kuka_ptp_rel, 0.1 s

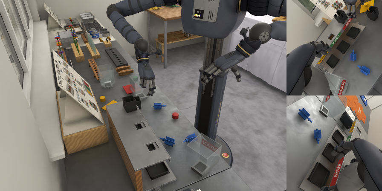R joints 60 58 -99 124 32 -39 19, 410 -142 211, 19 -11 -98, 45 89 -1, 70, tips 15 4 124, 24 89 125, 6 89 125, -10 40 66, -21 39 59. L joints 69 82 -82 139 75 -47 5, 365 208 354, 0 0 -100, -59 81 0, 96, tips 15 24 117, 21 -117 117, 4 -118 119, -12 -118 115, -28 -115 94. Torso joints 889. Base. Camera 1150 461 819, -63 -54 -56, -62 78 -5

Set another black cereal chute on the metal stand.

R: PTP_REL {A1 -1.81, A2 2.38, A3 0.29, A4 0.57, A5 -2.73, A6 0.97, A7 0.71}
R: GRIP(71.3)
R: SET_thumb({thumb_x -0.1, thumb_y -1.1, thumb_z 0.0})
R: SET_middle({middle_x 0.0, middle_y 1.3, middle_z 0.0})
L: PTP_REL {A1 0.00, A2 0.14, A3 0.01, A4 0.23, A5 -0.11, A6 0.01, A7 0.12}
